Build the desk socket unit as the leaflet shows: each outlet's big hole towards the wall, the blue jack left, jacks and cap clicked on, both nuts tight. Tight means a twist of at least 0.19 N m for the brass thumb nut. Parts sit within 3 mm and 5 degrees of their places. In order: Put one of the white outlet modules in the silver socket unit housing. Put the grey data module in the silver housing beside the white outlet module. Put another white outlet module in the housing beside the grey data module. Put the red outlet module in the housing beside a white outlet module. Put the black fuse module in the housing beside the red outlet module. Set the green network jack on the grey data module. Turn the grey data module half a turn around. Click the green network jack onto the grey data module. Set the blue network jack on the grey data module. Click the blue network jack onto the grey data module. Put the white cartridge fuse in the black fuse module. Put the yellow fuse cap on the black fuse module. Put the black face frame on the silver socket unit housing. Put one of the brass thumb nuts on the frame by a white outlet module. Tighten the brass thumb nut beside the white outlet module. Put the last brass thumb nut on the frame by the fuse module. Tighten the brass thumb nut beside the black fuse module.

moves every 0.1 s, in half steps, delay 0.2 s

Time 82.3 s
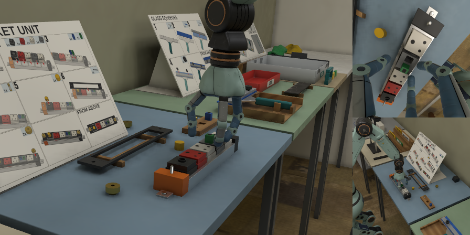C516 R525574476499600500589501454052t500443647i520511647m480511647e561441438

hold
R500500500500498500500
hold
hold
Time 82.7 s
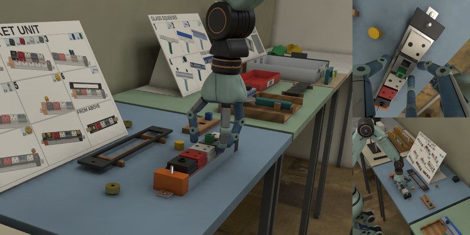C516 R526577477499600500590501456052t500443647i520511647m480511647e560442440

Rt500512500i492496500m508496500
hold
hold
Rm503498500
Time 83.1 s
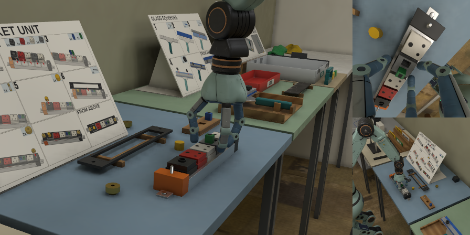C516 R526577477499600500590501456043t500450647i517510647m484510647e560442440

Rt500504499i496497498m503497499
Rt500505499i495496498m503496499
Rt500506498i494495497m504495498
Rt500507499i495494497m504495498
Rt500508499m504494497
Rt500509499i497493497
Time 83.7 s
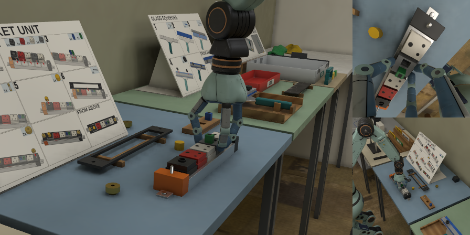C516 R526577477499600500590500456033t500454646i511508647m488507647e560442440

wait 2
R500484500
R500470500
R500466500
R500466500
R500466500
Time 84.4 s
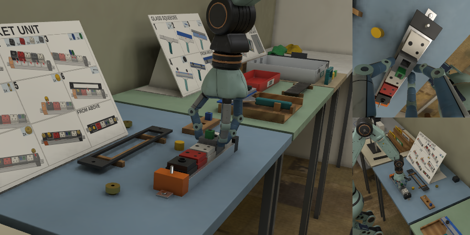C516 R526573476499600500590501456032t500454646i511507646m489507647e563440437

R499466502500492500500
R500478507500460500500
R501488513500426500500
R501494516498412499500
